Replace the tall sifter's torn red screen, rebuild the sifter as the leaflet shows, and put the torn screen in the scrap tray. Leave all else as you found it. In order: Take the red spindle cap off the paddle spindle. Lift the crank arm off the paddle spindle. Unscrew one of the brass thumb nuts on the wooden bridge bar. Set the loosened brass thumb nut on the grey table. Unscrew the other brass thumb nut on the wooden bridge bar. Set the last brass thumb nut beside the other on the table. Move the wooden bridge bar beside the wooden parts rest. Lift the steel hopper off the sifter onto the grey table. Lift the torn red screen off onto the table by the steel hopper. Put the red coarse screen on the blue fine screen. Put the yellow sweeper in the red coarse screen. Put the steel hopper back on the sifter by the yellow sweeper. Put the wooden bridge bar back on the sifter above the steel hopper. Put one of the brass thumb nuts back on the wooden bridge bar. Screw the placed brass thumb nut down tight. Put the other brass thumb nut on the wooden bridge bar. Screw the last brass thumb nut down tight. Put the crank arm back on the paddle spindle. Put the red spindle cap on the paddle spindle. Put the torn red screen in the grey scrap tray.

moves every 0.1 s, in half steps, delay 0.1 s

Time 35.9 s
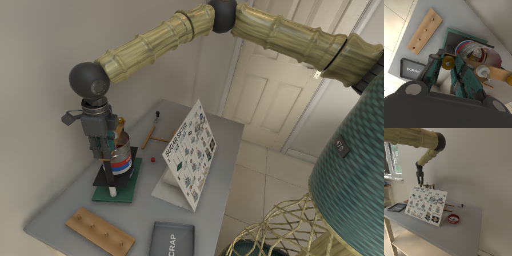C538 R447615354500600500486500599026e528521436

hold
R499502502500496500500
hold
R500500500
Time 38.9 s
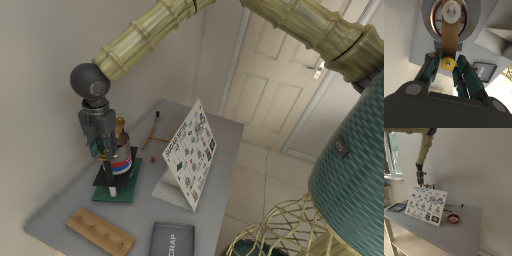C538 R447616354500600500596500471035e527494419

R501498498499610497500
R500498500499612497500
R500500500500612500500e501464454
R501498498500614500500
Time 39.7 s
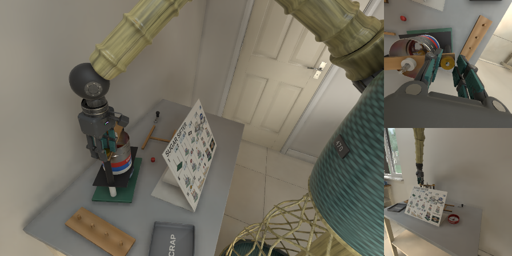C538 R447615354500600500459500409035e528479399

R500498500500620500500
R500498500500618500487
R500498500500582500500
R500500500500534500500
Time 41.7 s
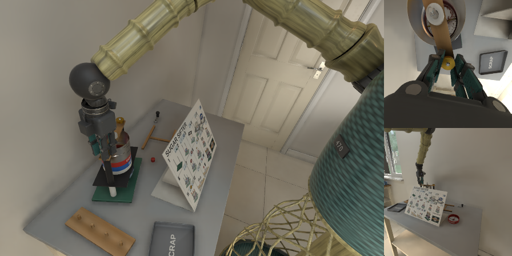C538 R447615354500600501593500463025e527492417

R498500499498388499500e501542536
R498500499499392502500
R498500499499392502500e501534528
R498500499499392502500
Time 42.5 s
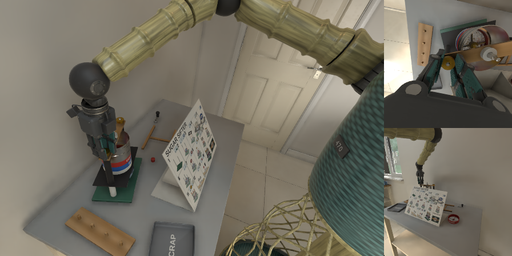C538 R447615354500600500535500594025e528506428

R500500500500394500500e503534522
R500500500499398502500e504568537
R500500500499432502500e504568533
R499500502498474499500
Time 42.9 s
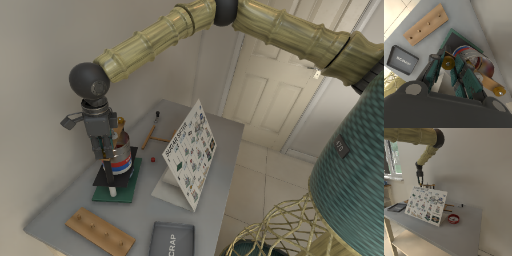C538 R447615354500600501463499593025e528515433

hold
hold
hold
hold
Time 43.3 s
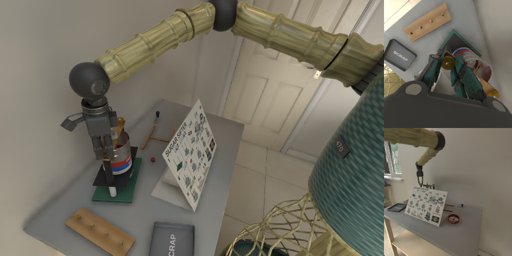C538 R447615354500600500458500591025e528519435

R500500500500500500510
hold
hold
hold
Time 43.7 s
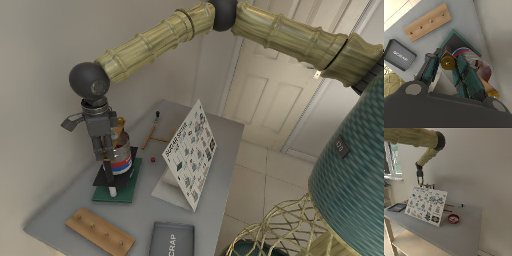C538 R447615354500600500458500591035e528519435

R501500498500520500500e499472489
R501500498500560500500e497438472
R499496497500590500500
R501496498500602500500
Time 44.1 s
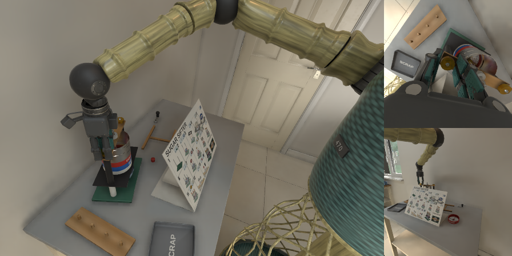C538 R447615354500600500486500599035e528513432

R499500502500604500500e500476487
R499500502498604499500
R500500500498604499500e500478487
R501498498500604500500
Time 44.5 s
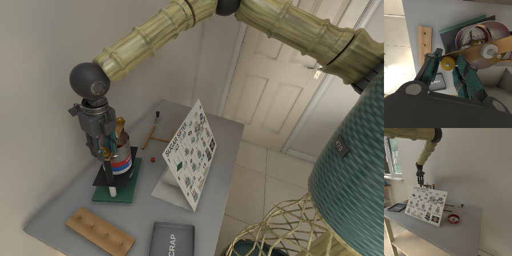C538 R447615354500600499560500580035e528506428

R501498498501604498500e498476480
R501498498500604500500
R500500500500606500500e499470477
R500498500500608500500
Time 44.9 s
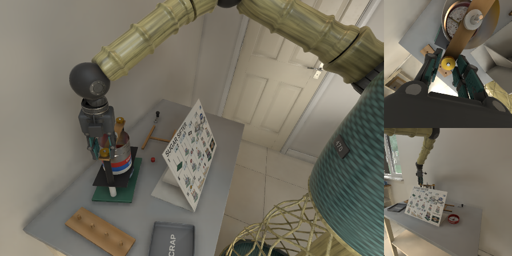C538 R447615354500600500599500514035e527500424

R501498498501608498500e499470472
R501498498498608499500
R500500500498608499500
R500500500500608500500e500466462
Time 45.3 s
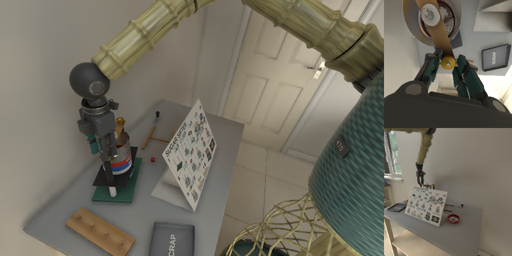C538 R447615354500600499578500437035e527493418

R501498498501610498500
R501498498501610498500
R500498500500614500500e501464452
R500500500500618500500
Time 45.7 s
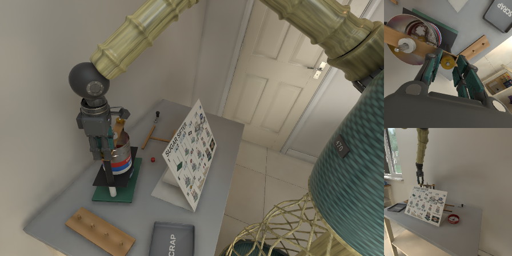C538 R447615354500600500507500400035e527485408

R500500500498620499500
R501498498498618499500e503468440
R501498498501618498500
R502500501501620498500e504474432
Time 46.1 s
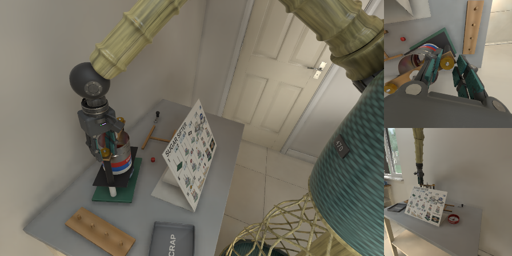C538 R447615354500600499426499432035e528478397

R500498500500592500487
R500498500500544500500
hold
hold
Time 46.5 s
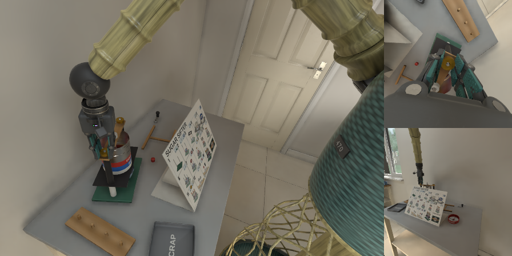C538 R447615354500600500402500480026e529474386

R498500499500500500494
hold
R499500497500472500500
R499500497500424500500e497516547
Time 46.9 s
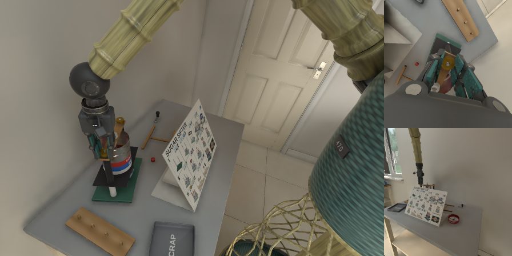C538 R447615354500600500402500479025e528474385

R499500497499390502500
R498500499499380502500e496532575
R499500497499378502500
R499500497498378499500
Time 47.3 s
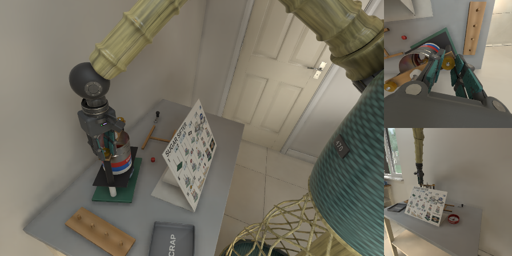C538 R447615354500600501446501416025e528478396

R499500497498378499500e497542566
R499500497497380501500
R498500499497384501500e499542559
R499500497499388502500
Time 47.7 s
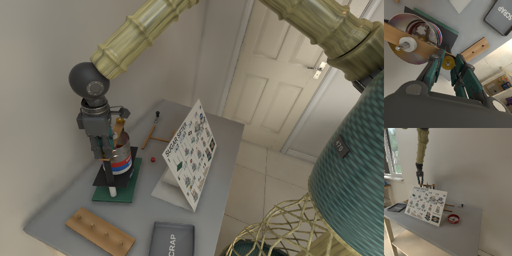C538 R447615354500600501521500402025e527485409

R499500497499388502500e500546551
R499500497500388500500e501554555
R498500499498388499500
R498500499498388499500e501542536
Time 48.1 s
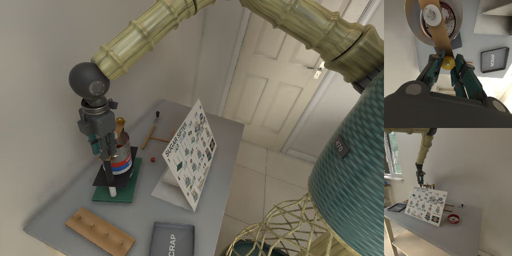C538 R447615354500600501591500458025e527495419

R498500499499390502500
R498500499499390502500e501534528
R498500499499394502500
R498500499499394502500e503532524
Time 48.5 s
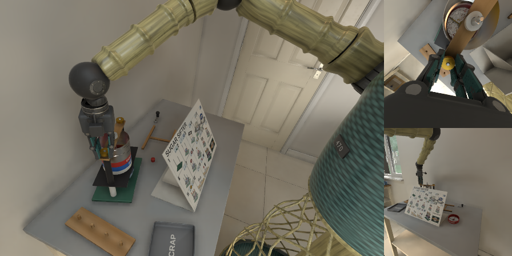C538 R447615354500600500593500537025e527502425

R498500499499394502500
R498500499499396502500e502528520
R498500499500394500500
R498500499500394500500e503528518
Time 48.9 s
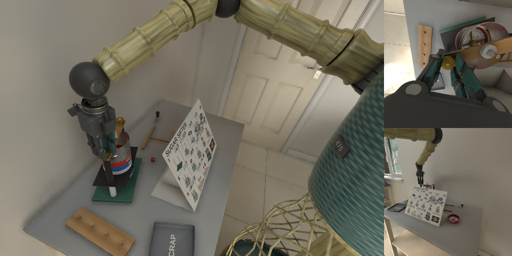C538 R447615354500600500549500587025e528508429

R498500499499394502500
R500500500499394502500e504548527
R500500500499422502500e504552527
R500500500498464499500
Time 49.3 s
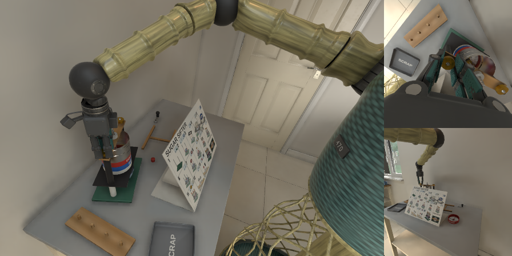C538 R447615354500600500466500594025e528514433

R498500499500490500500
hold
R498500499500500500510
hold
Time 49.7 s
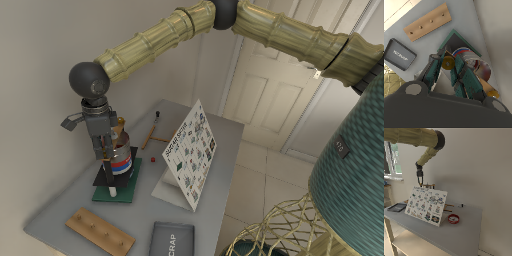C538 R447615354500600500458500591025e528518434

hold
hold
hold
R503500499500526500500e499464485
R501500498500570500500e497440472
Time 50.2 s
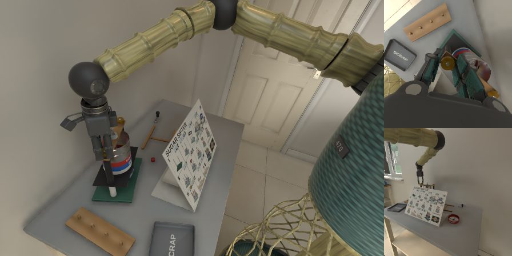C538 R447615354500600500458500591035e528518434

R499496497500596500500
R501498498500602500500
R499500502500604500500e501472485
R499500502498604499500
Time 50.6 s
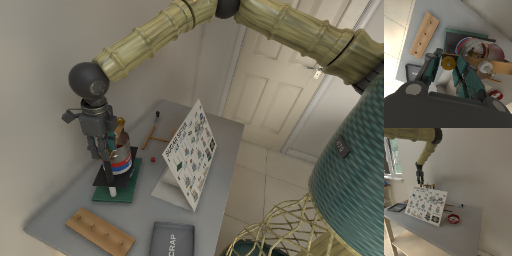C538 R447615353500600500520500598035e528507429

R500498500498604499500e501474485
R501496498500606500500
R503500499500606500500e499472478
R501498498500608500500
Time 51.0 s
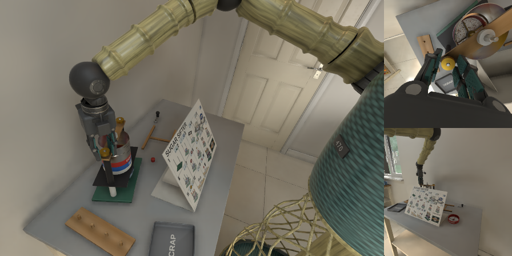C538 R447615354500600499583500556035e528501425

R500500500501610498500e500470475
R500498500501608498500
R501500498500608500500e499470470
R500498500500608500500
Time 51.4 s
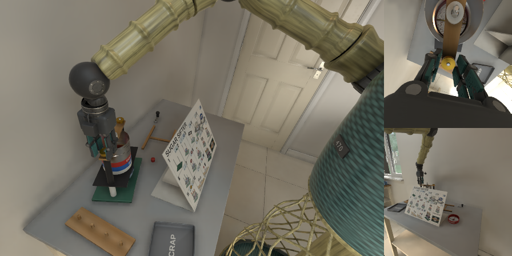C538 R447615354500600500597500478035e527495419

R503500499498610499500
R500498500498612499500e501464460
R501498498501614498500
R500498500501614498500e501466452
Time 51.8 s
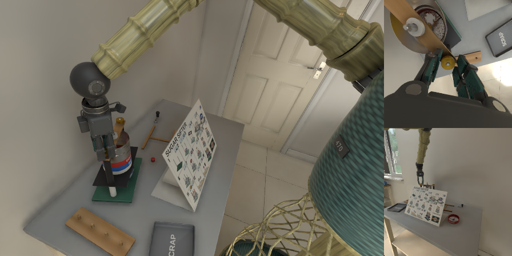C538 R447615354500600499549499413035e527487412

R501500498500616500500
R500500500500616500500e502466444
R500498500501618498500
R500498500499620497500
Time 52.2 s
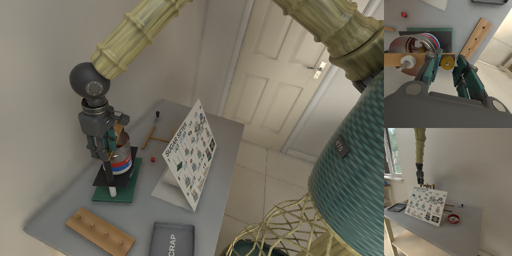C538 R447615354500600500465500406035e528480400

R501500498500618500500e505472434
R500500500500620500500
R500500500500618500500
R500498500500614500487e506482430
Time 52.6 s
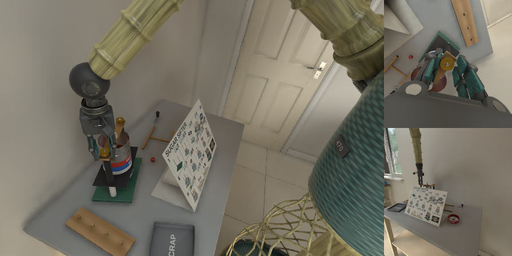C538 R447615354500600500405500469035e528473385

R501498498500574500500
hold
R500500500500504500493
R499500497500494500500
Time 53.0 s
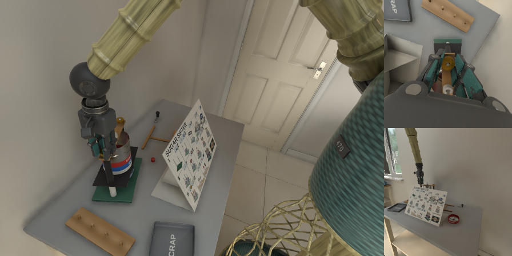C538 R447615354500600500403500524026e529471376

R499500497500454500500
R501500498500406500500
R500500500500384500500e494520576
R498500499500378500500
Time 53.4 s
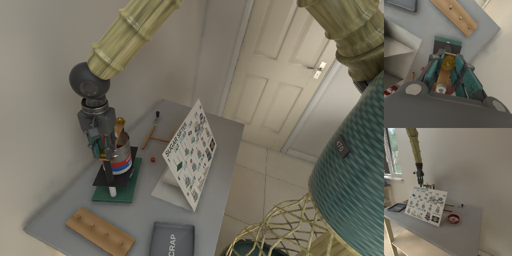C538 R447615354500600500400500492025e529472380

R499500497500378500500
R499500497497378501500e495534578
R499500497498378499500
R498500499500378500500e497540573
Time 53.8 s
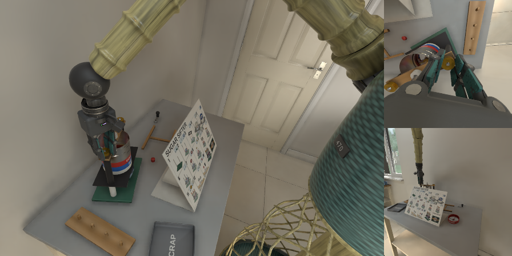C538 R447615354500600501445500417025e528477396

R499500497499380502500
R499500497497382501500
R499500497498384499500e500542557
R499500497500384500500
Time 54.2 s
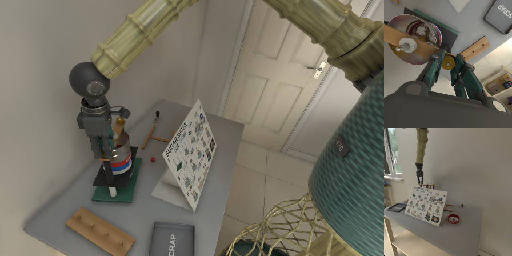C538 R447615354500600500529500404025e527485409

R499500497499386502500e500544551
R499500497497388501500e500554557
R498500499498388499500
R498500499499388502500e501540536
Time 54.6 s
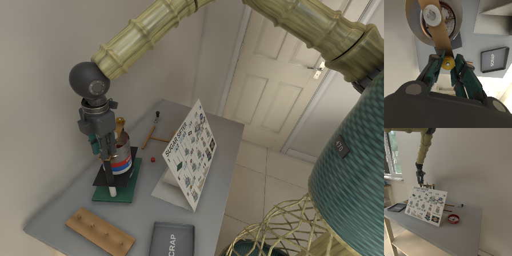C538 R447615354500600501591500458025e527494419

R499500497499390502500
R499500497500392500500e501536528
R498500499500394500500
R498500499497396501500e503530524
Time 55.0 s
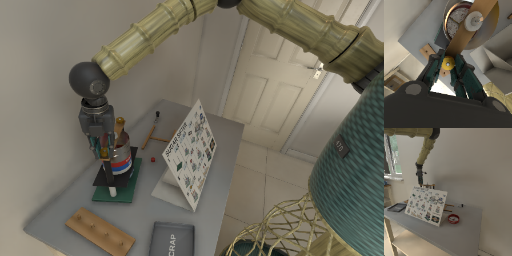C538 R447615354500600500596500528025e527502425

R498500499499396502500e503528522
R498500499500394500500
R498500499500394500500e503528518
R498500499499396502500
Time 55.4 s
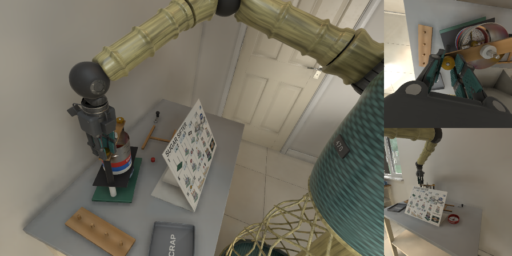C538 R447615354500600500540500592025e528507429

R498500499499394502500e503528518
R500500500500404500500e502552526
R500500500500442500500
Re503522511
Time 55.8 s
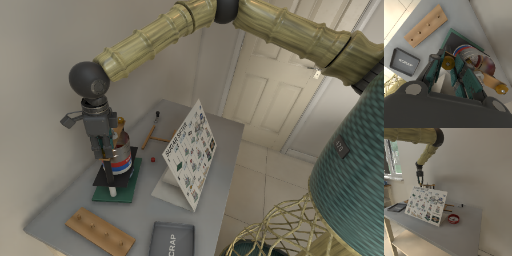C538 R447614354500600500466500594025e528515433

hold
hold
R498500499500500500510
hold
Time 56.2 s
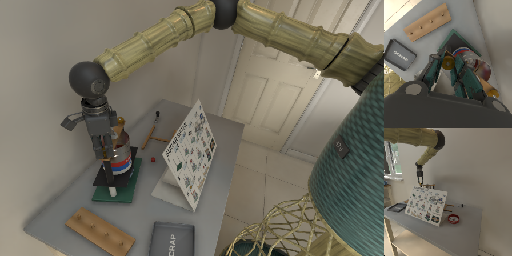C538 R447614354500600500459500591025e528517434

hold
hold
R503500499497510501500e501486498
R503500499498546499500e497446476
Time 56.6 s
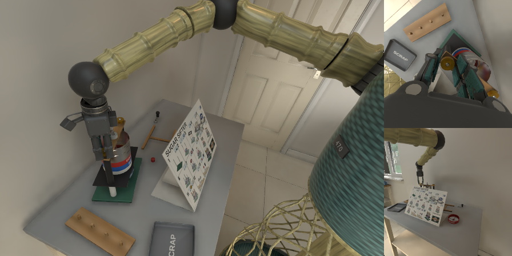C538 R447615354500600500459500591035e528517434

R501498498500584500500
R499496497500600500500
R500498500500604500500e499472483
R501500503500604500500
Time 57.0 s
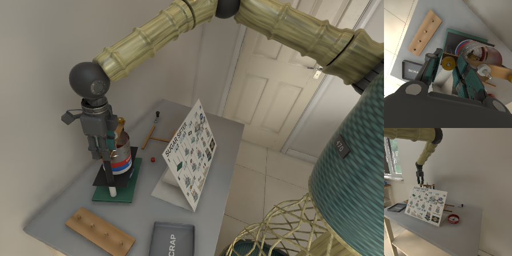C538 R447615353500600500509500600035e528507429

R502500501500604500500e499474483
R501498498501606498500
R501498498499608497500e499472478
R498498499500608500500
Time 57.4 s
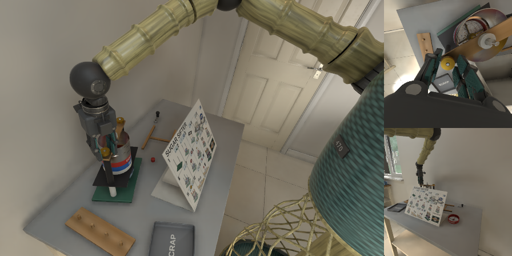C538 R447615354500600500577500564035e528502425

R500500500500608500500e499472477
R501498498500608500500
R500500500500610500500
R500498500500608500500e500468468
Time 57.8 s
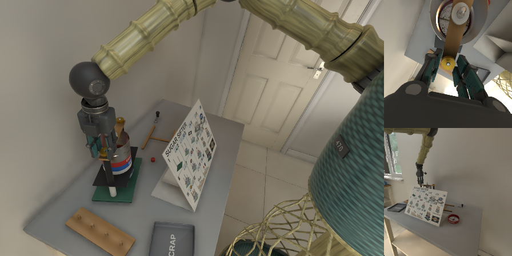C538 R447615354500600500599500488035e527495420

R501498498498610499500
R500498500498610499500
R500498500501612498500e501462452
R501500498501614498500
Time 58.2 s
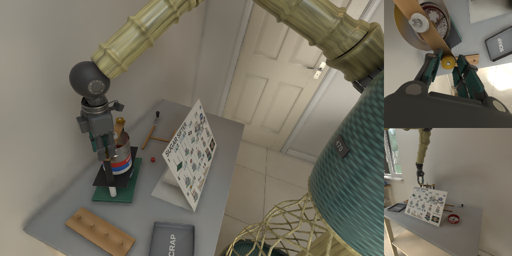C538 R447615354500600499558500419035e528487412

R501500498500616500500e503466448
R500498500500616500500
R502498501498618499500
R501498498498618499500e503468435
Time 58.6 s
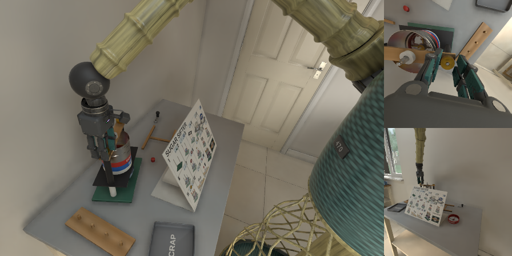C538 R447615354500600500476500403035e528480400

R501500498501618498500
R500500500501620498500e504476430
R500500500500620500500
R502498501500618500500
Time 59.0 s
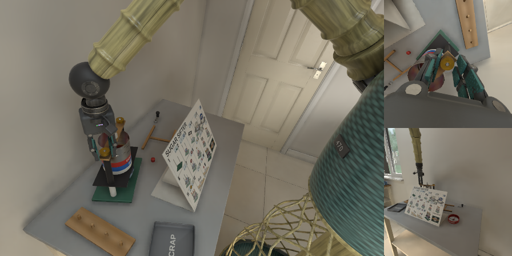C538 R447615354500600500409500459035e529473385

R501498498500596500487
R501498498500550500500e503496473
R500502500
hold
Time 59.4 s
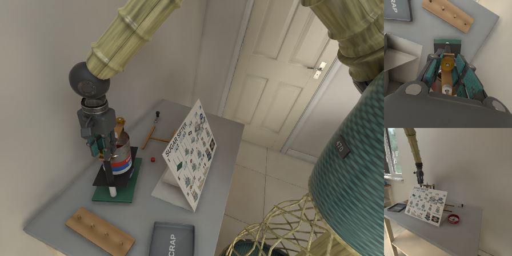C538 R447614354500600500403500524027e530470373

R500500500500476500500
R499500497500430500495
R501500498500394500500
R501500498500380500500e492520580
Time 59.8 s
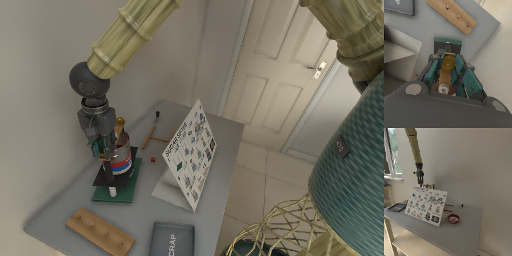C538 R447614354500600500400500501025e529471377

R499500497500380500500
R499500497498380499500
R499500497498378499500e496534577
R499500497498378499500
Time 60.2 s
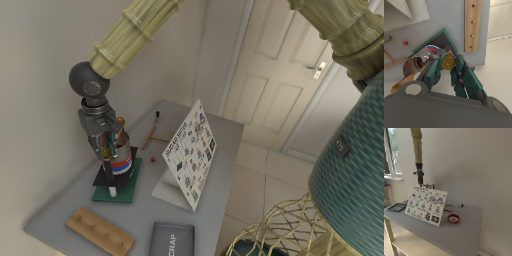C538 R447614354500600501436501424025e528476392

R499500497497380501500e497540571
R499500497499382502500
R499500497499384502500e497540558
R499500497500386500500
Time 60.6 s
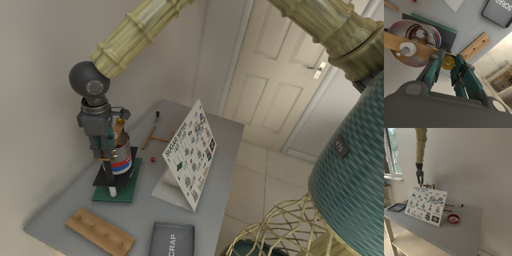C538 R447614354500600501520501402025e528483406

R499500497500386500500e498542550
R499500497497388501500
R499500497497390501500e499550552
R499500497500390500500e501552549
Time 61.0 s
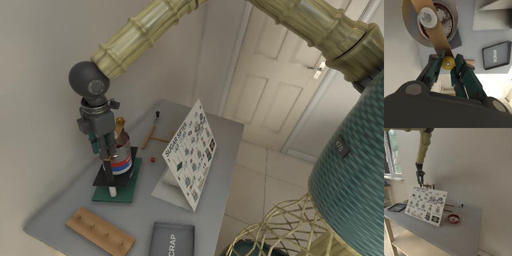C538 R447614354500600500586500449025e527491416

R498500499500390500500
R499500497497392501500
R499500497499394502500e500534525
R499500497500394500500
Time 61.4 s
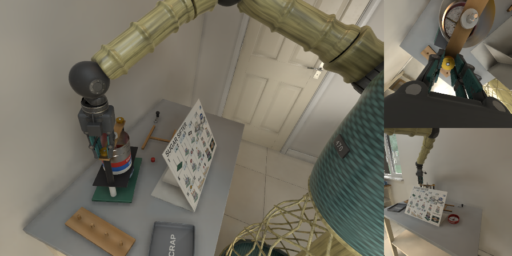C538 R447614354500600500596500528025e528500424

R500500500498396499500e501530522
R500500500499396502500e501530522
R500500500499396502500
R500500500500394500500e501530517
